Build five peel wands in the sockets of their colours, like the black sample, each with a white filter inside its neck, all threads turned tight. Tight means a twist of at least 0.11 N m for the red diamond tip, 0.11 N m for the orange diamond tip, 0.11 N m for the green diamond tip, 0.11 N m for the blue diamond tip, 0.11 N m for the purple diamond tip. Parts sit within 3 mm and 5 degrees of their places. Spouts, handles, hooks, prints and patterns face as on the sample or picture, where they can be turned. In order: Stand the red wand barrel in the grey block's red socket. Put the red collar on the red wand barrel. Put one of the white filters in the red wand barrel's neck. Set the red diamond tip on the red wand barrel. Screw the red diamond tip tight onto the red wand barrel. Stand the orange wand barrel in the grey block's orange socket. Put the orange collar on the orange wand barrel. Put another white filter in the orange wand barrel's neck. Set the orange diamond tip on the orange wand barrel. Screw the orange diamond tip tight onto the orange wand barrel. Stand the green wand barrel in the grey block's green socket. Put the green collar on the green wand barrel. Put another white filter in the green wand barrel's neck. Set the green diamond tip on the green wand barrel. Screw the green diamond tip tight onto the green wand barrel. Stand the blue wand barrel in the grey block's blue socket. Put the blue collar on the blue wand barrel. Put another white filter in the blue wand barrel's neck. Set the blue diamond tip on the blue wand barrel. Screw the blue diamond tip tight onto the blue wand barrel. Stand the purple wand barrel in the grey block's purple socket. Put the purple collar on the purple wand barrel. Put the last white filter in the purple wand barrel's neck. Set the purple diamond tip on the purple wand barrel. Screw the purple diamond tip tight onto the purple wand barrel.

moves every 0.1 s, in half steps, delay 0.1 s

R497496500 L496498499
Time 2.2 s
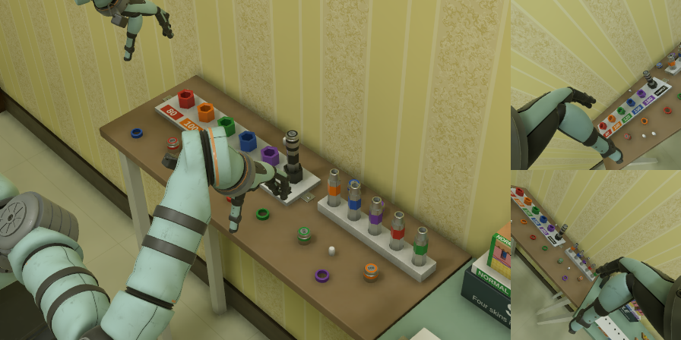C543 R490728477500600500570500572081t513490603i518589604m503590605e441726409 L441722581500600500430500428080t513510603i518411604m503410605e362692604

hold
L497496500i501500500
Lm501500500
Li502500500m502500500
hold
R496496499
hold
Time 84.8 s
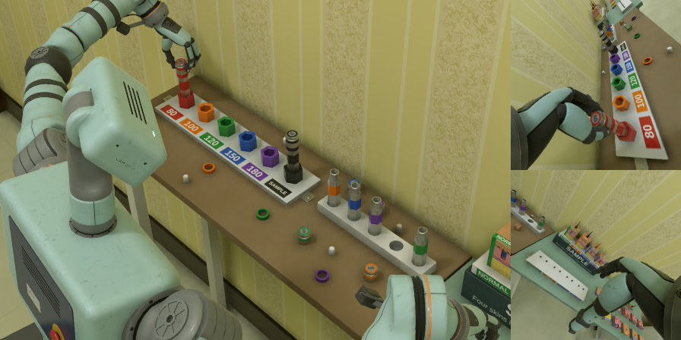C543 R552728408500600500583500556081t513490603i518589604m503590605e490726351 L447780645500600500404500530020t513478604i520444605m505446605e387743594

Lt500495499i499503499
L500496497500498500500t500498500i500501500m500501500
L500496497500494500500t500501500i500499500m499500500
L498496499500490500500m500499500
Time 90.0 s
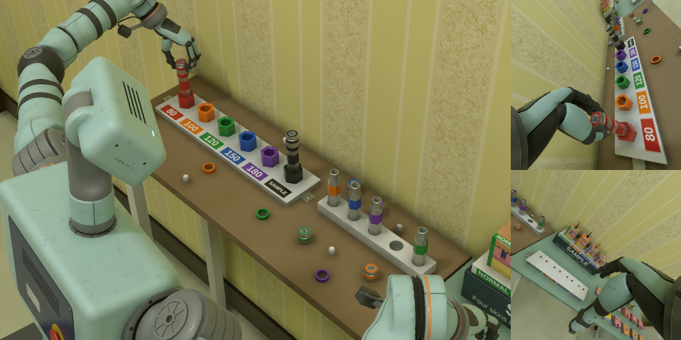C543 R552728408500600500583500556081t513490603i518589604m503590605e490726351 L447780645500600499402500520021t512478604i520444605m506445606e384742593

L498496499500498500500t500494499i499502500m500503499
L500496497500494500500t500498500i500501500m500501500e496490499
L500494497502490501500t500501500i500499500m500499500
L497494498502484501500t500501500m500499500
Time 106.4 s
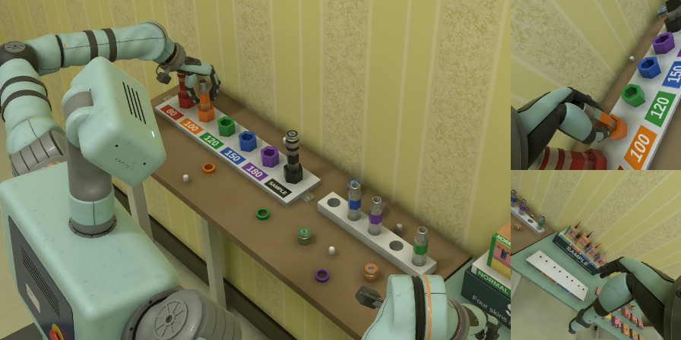C543 R552728408500600500583500556081t513490603i518589604m503590605e491726352 L459793633505600497408503462022t512480605i520444606m505446605e373736590

L499482492500508500500t500514500i500486500m500484500
L499482482502514501500t500509500
L501488458502520501500t500504500
L503496437502526501500
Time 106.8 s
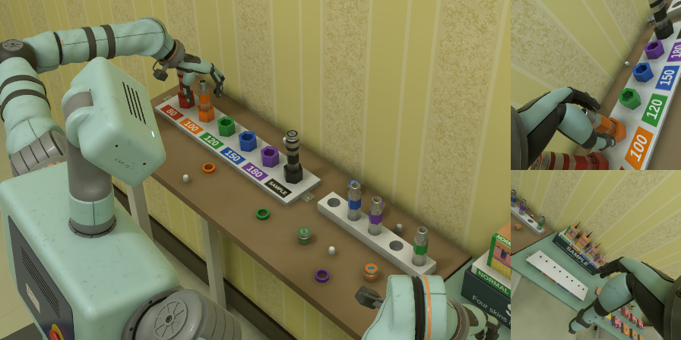C543 R552728408500600500583500556081t513490603i518589604m503590605e490726352 L459790630504600498405503470051t513493605i520429606m505429605e373735590

L505502418500528503500
L505506404500528503500
L505512398502528501500
L505514401502528501500
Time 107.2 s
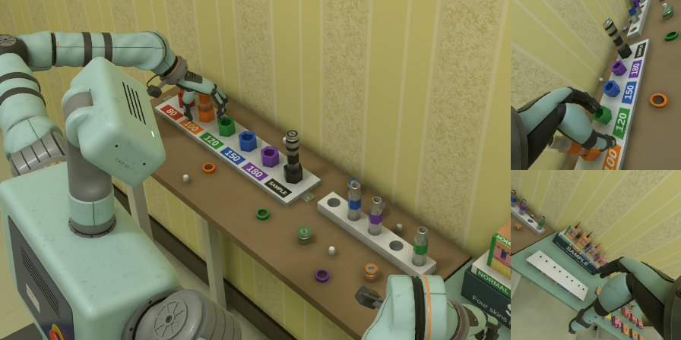C543 R552728408500600500583500556081t513490603i518589604m503590605e490726352 L460792611502600499401502490052t513494605i520428606m505428605e370731588

L505514411499528502500
L502516424499528502500
L502518444502524501500
L501518463502520501500
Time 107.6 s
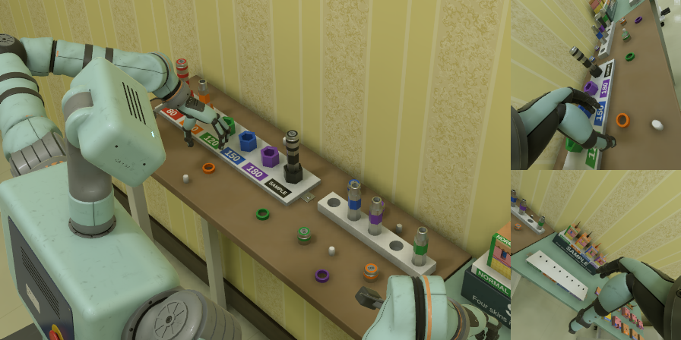C543 R552728407500600500583500556081t513490603i518589604m503590605e491726352 L461795595500600499400500508052t513494605i520428606m505428605e369730588

L499514482500514500500
L498510493
L498504499500502500500
L498500499500502500500
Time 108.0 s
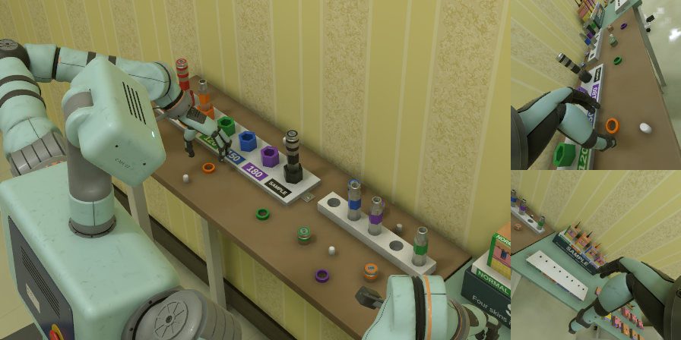C543 R552728408500600500583500556081t513490603i518589604m503590605e491726352 L461799590500600500402500519052t513494605i520428606m505428605e370734588

hold
hold
L499510502t500497500i500501500m500503500
L499524502t500491500i500507500m500508500
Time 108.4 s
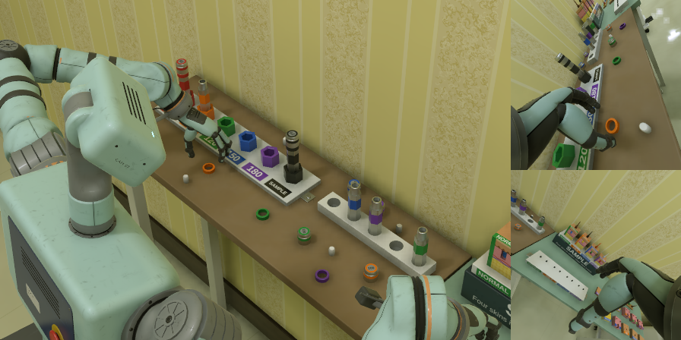C543 R552728408500600500583500556081t513490603i518589604m503590605e490726352 L461799590500600500402500519052t513494605i520428606m505428605e370734588

L499528502t500488500i500510500m500512500
L497526500t500489500i500510500m500512500
L498522499t500489500i500512500m500511500
L498514499t500494500i500507500m500505500
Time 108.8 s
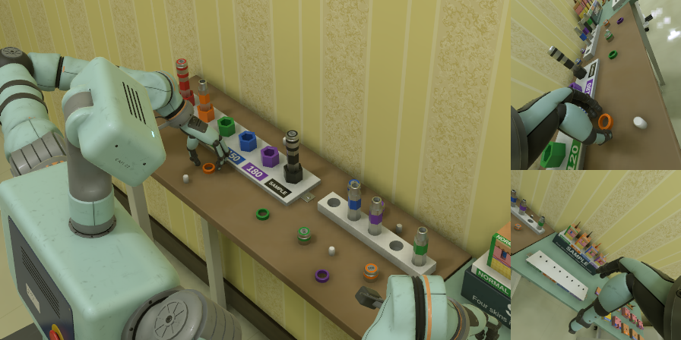C543 R552728408500600500583500556081t513490603i518589604m503590605e490726352 L461805590500600500402500519033t513483605i520437606m505439605e370739589

L498504499i500506500m500504500
Lt500499499i500503499m500501499
Lt500494498i499505498m500503499
Lt501492498i499505499
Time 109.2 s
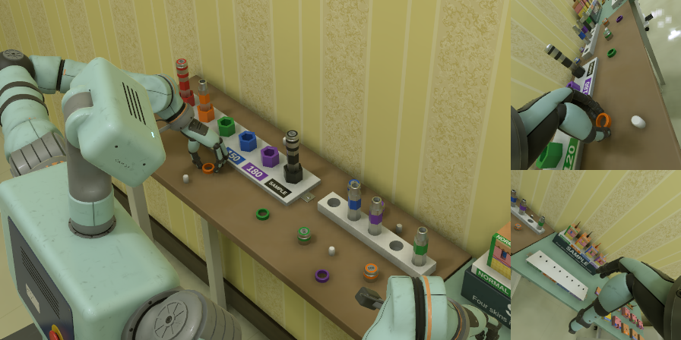C543 R552728407500600500583500556081t513490603i518589604m503590605e490726352 L462807590500600500402500519022t513479605i520444606m505445605e370740589

Li499505499
Lt501492498m500503499
hold
hold
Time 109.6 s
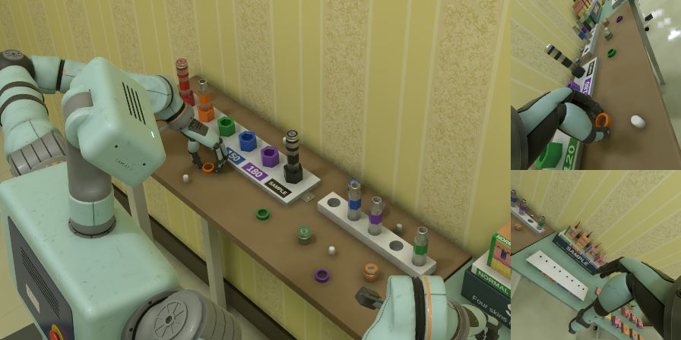C543 R552728407500600500583500556081t513490603i518589604m503590605e491726352 L462807590500600500402500519020t513478604i520444606m505445605e370740589

L498494499
L497484500
L498468503500496500500
L497454510500490500500
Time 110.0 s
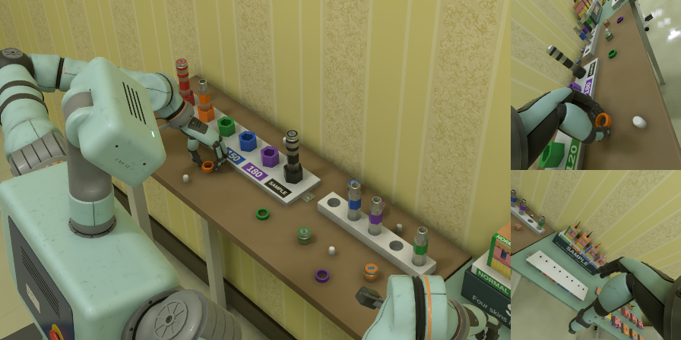C543 R552728408500600500583500556081t513490603i518589604m503590605e491726352 L461805591500600500402500519020t513478604i520444606m505446605e370739589

L496438532500486500500
L495428556500482500500
L494428574500480500500
L493434582500480500500
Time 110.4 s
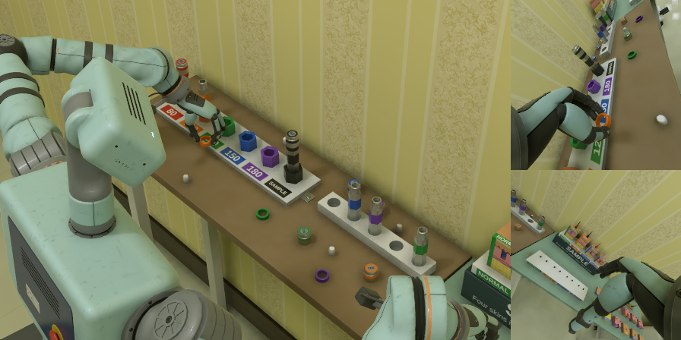C543 R552728407500600500583500556081t513490603i518589604m503590605e490726352 L461792600500600500400500507020t513478604i520444606m505446605e369730588

L491438588500482500500
L491442591501480498500
L492448587501480498500
L494456578502482501500
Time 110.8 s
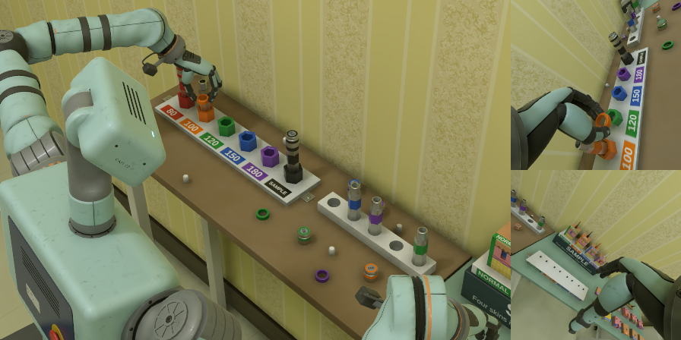C543 R552728408500600500583500556081t513490603i518589604m503590605e490726352 L460779619500600499400500492020t513478604i520444606m505446605e371728588

L494472561502484501500
L496488542502486501500
L497500523502490501500
L498506509
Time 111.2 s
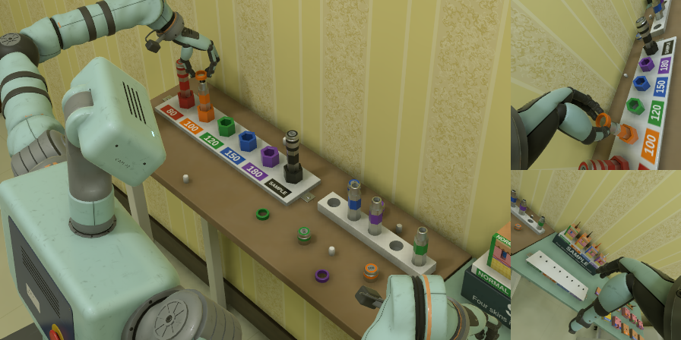C543 R552728408500600500583500556081t513490603i518589604m503590605e490726352 L459775631500600499402500481020t513478604i520444606m505446605e374731590

L499504502501498498500
L498500499
hold
hold
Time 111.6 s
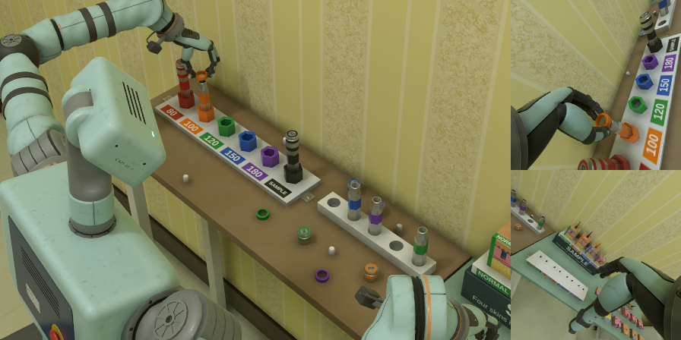C543 R552728408500600500583500556081t513490603i518589604m503590605e490726352 L459776632500600500402500480020t513478604i520444606m505446605e374732590

L498506499
L498514499
L498516499
L498516499
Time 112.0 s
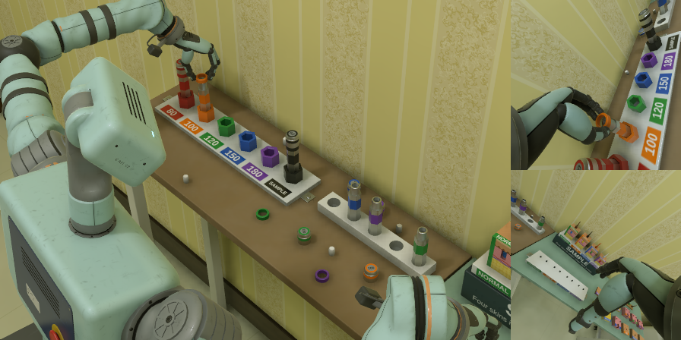C543 R552728408500600500583500556081t513490603i518589604m503590605e490726352 L459778632500600500402500480020t513478604i520444606m505446605e374733590

L498518499
L498518499
L498512499
L498506499
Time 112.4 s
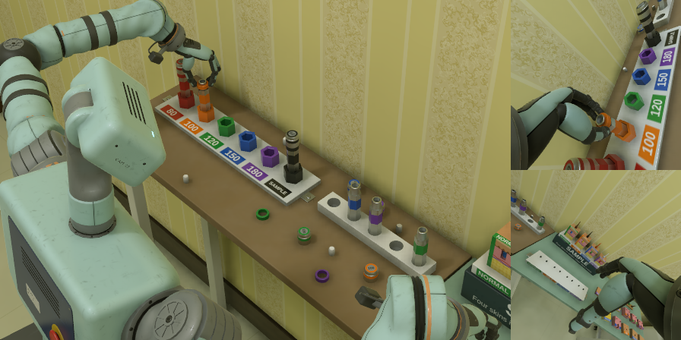C543 R552728408500600500583500556081t513490603i518589604m503590605e490726352 L459782632500600500402500480020t513478604i520444606m505446605e374735590

hold
hold
L498498499502498501500t501494499i500504499m500502499
L498498499500496500500t500498500i500501500m500501500
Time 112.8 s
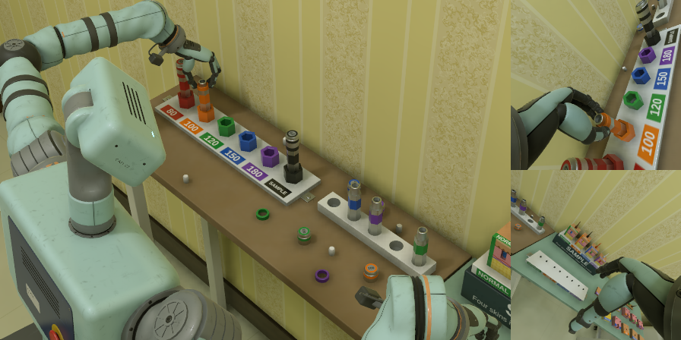C543 R552728408500600500583500556081t513490603i518589604m503590605e490726352 L459783632500600500402500480020t513478604i520444606m505446605e374735590

Lt500501500i500499500m500499500
Lt500501500i500498500m500498500
Lt500502500i500498500m500498500
L498496499t500502500i500497500m500497500
L498490499500502500500t500506500i500493500m500493500
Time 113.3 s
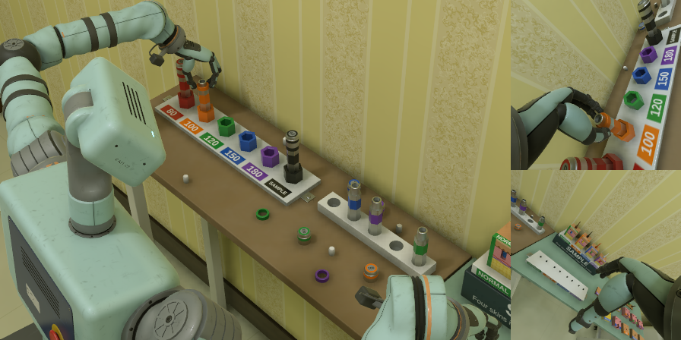C543 R552728408500600500583500556081t513490603i518589604m503590605e490726352 L459783632500600500402500478025t512480604i520442606m505444605e374735590

L498482496m500493500
L498472493m500494500
L496464489
L493470472502498501500
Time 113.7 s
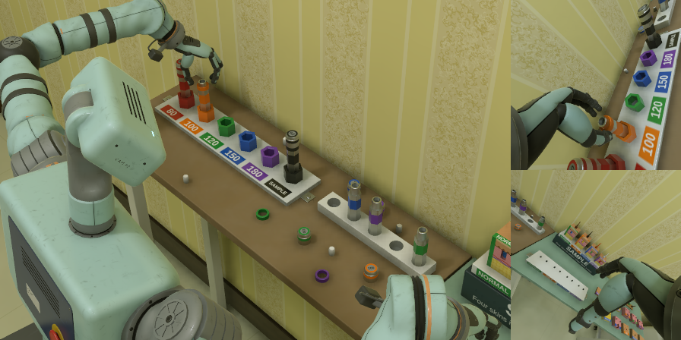C543 R552728408500600500583500556081t513490603i518589604m503590605e490726352 L459779631500600500402500479036t512485604i520436606m505436605e374733590

L490486450502494501500
L486504426500494500500
L482520408498494499500
L481532400498494499500
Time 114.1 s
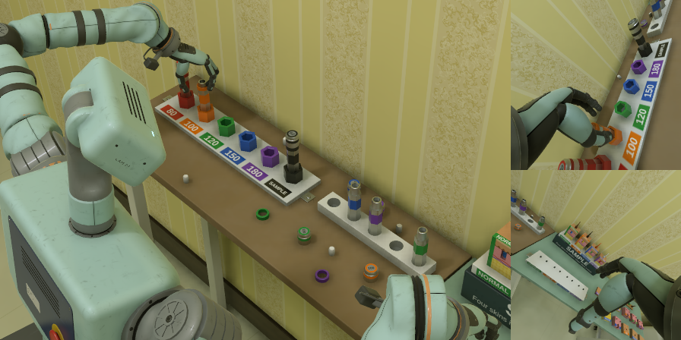C543 R552728408500600500583500556081t513490603i518589604m503590605e490726352 L457778619500600501403500475037t512486604i520435606m505436605e369723586

L481538400500496500500
L479542401500496500500e500454477
L481544403497494500500e502476487
L483544409
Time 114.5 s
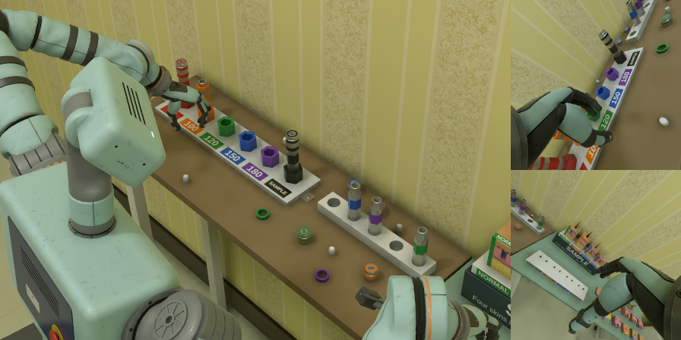C543 R552728407500600500583500556081t513490603i518589604m503590605e490726352 L452787598500600501404500471037t512486604i520435606m505436605e368708579

L485544421500496500500
L488534443500496500500
L492526464498496499500
L495520484
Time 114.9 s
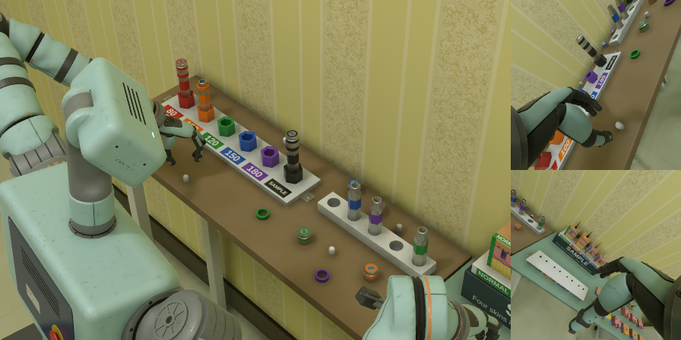C543 R552728407500600500583500556081t513490603i518589604m503590605e491726352 L450796583500600501405500468037t512486604i520435606m505436605e367709580

L498514493500498500500
hold
hold
hold
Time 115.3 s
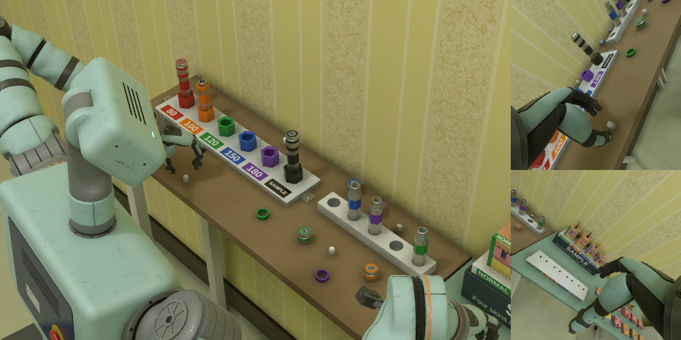C543 R552728408500600500583500556081t513490603i518589604m503590605e491726352 L450799581500600500406500467037t512486604i520435606m505436605e367713581

hold
L497498500
hold
L497498500
L497498500
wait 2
L498508499500512500500t500494500i500507499m500505500
L498518499498522499500t500488500i500513499m500511500
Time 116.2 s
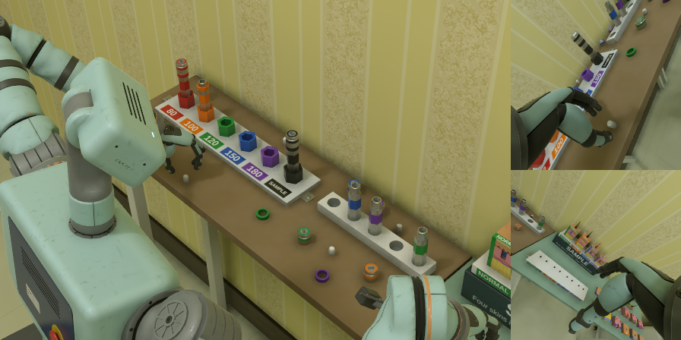C543 R552728408500600500583500556081t513490603i518589604m503590605e491726352 L449799581500600500406500467037t512486604i520435606m505436605e367713581

L498524499498518499500t500488500i500513499m500511500
L498524499500510500500i500508500m500509500
L498518499500506500500t501497499i499501500m500501500
L498510499t500501500i500501500m500501500
